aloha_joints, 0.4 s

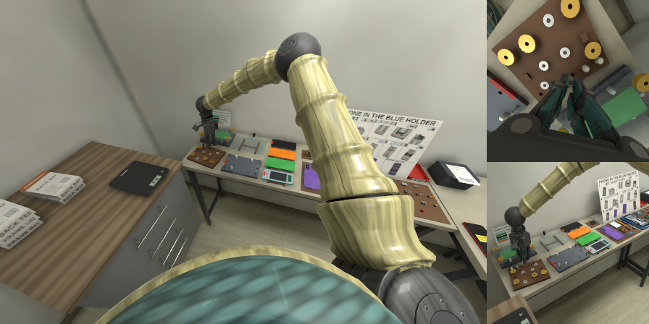R joints 114 14 37 76 131 55 -48, 889 -92 62, 0 0 -100, 100 -7 0, 10. Torso joints 666. Base. Head -19 46. Camera 127 -26 665, 66 -23 -72, -33 -95 0
[1.991, 0.239, 0.640, 1.335, 2.287, 0.968, -0.835, 0.09, 0.666, 0.000, 0.000, 0.000, -0.331, 0.802]

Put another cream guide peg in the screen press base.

[2.125, 0.362, 0.593, 1.610, 2.215, 0.898, -0.921, 0.00, 0.664, 0.000, 0.000, 0.000, -0.329, 0.802]
